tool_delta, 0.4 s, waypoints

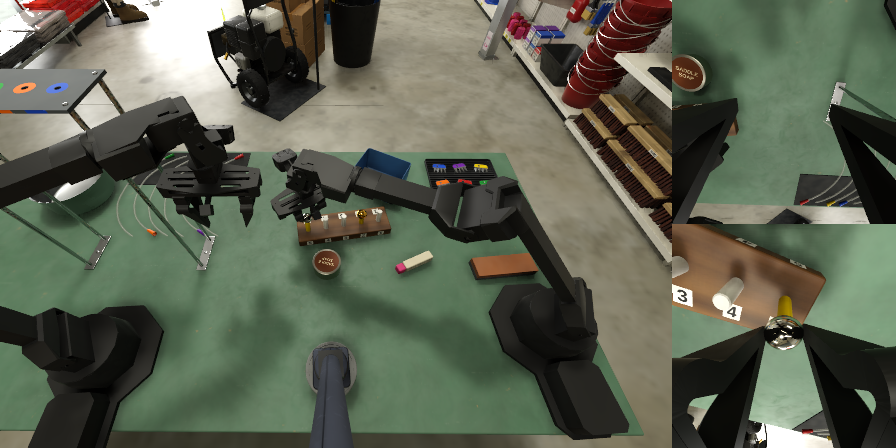R -74 569 426, -9 98 16, -83 2 -55, 27. L -199 421 304, -4 100 -5, -100 -4 -5, 66. Camera 1418, 0 82 57, 100 0 0

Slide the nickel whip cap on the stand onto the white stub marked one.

R504474464500500503490 L500500500500500500500
